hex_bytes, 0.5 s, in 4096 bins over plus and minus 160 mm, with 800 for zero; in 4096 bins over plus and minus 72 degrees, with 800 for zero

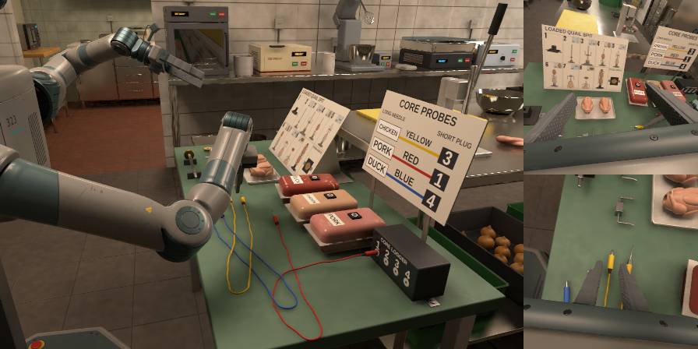R -92 494 1064, -12 88 45, 97 0 24, 30. L -206 200 1289, 89 45 1, 19 -35 -92, 128. Camera 1309, 0 39 92, 100 -1 0

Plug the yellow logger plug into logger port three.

7E88079E4800800800C31800801801800800800000
